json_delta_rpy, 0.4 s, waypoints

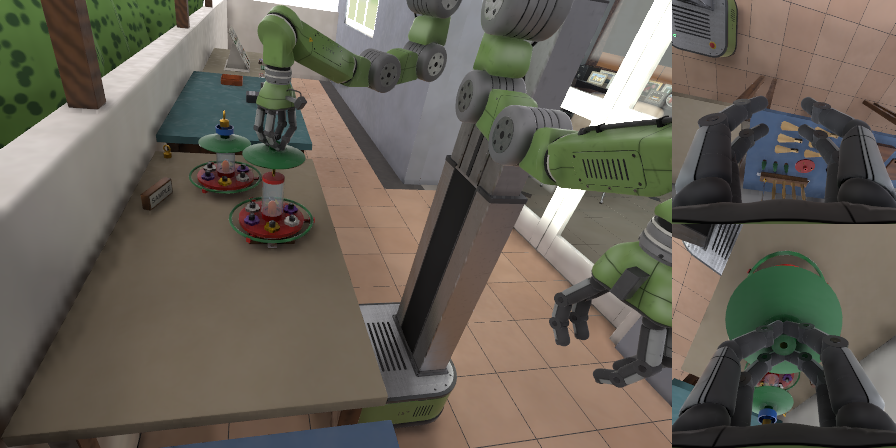R 488 -5 262, 0 0 -100, 78 63 0, 0, tips 19 -6 145, 18 4 145, -18 6 145, -18 -4 145. L 136 655 283, 0 0 -100, -21 98 0, 36, tips 18 26 147, 18 -26 147, -18 -26 147, -18 26 147. Base. Camera 543 874 611, -22 -81 -54, -97 18 13

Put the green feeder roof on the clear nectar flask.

{"right": {"position": {"x": 0.2, "y": 6.5, "z": -19.4}, "rotation": {"roll": 0.3, "pitch": 0.0, "yaw": -0.5}, "thumb": {"thumb_x": -0.7, "thumb_y": 19.4, "thumb_z": -11.1}, "index": {"index_x": 0.0, "index_y": -27.2, "index_z": -17.4}, "middle": {"middle_x": 0.0, "middle_y": -27.4, "middle_z": -17.5}, "ring": {"ring_x": 0.0, "ring_y": 26.3, "ring_z": -16.5}}, "left": {"position": {"x": -1.0, "y": -0.5, "z": 0.6}, "thumb": {"thumb_x": 0.0, "thumb_y": -0.1, "thumb_z": 0.0}, "index": {"index_x": 0.0, "index_y": -0.5, "index_z": 0.0}, "middle": {"middle_x": 0.0, "middle_y": -0.1, "middle_z": -0.1}, "ring": {"ring_x": 0.0, "ring_y": -0.3, "ring_z": -0.1}}, "base": {"forward": 0.6, "left": -0.2, "turn_left": 0.0}}
